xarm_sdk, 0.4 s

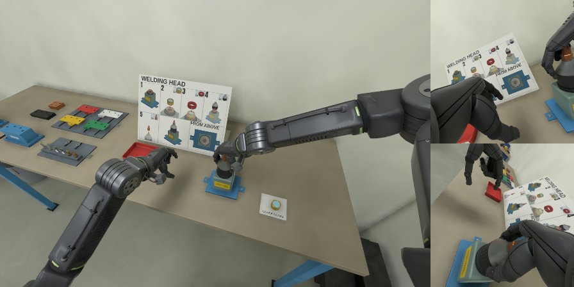R 501 -81 125, -1 -1 -100, 76 65 -2, 45, tips 14 11 105, 20 68 106, 4 68 105, -8 34 49, -18 33 44. L 505 89 141, 20 -37 -91, -95 16 -28, 37, tips 13 -5 105, 12 -73 106, 5 -37 63, -9 -34 56, -18 -33 50. Base. Head -6 45. Camera 135 -9 604, 70 -7 -71, -11 -99 0
right.set_servo_cartesian([501.2, -80.7, 125.4, -179.1, 0.3, 130.5])
right.set_gripper_position(474)
right.move_thumb(13.9, 10.5, 104.6)
right.move_index(20.0, 68.0, 105.7)
right.move_middle(4.2, 68.1, 105.4)
right.move_ring(-7.8, 33.5, 49.1)
right.move_little(-17.7, 33.1, 44.1)
left.set_servo_cartesian([504.9, 88.9, 141.4, -163.1, -18.3, -105.1])
left.set_gripper_position(395)
left.move_thumb(12.8, -4.9, 104.7)
left.move_index(12.5, -73.3, 105.7)
left.move_middle(5.1, -36.6, 62.5)
left.move_ring(-8.6, -33.6, 55.8)
left.move_little(-18.2, -32.6, 50.1)
base.move(0.0, 0.0, 0.0)
head.move(-6.0, 45.1)

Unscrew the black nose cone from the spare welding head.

right.set_servo_cartesian([503.0, -81.2, 125.9, -179.8, -0.2, 164.2])
right.set_gripper_position(317)
right.move_thumb(11.9, 27.5, 101.6)
right.move_index(19.0, 57.0, 103.7)
right.move_middle(4.7, 56.8, 103.3)
right.move_ring(-8.8, 34.5, 48.1)
right.move_little(-17.7, 34.1, 43.1)
left.set_servo_cartesian([504.7, 89.4, 141.1, -163.1, -18.2, -105.0])
left.move_thumb(12.9, -5.0, 104.7)
left.move_index(12.1, -73.2, 105.5)
left.move_middle(5.1, -37.0, 62.8)
left.move_ring(-8.7, -34.0, 55.6)
left.move_little(-17.8, -32.6, 49.8)
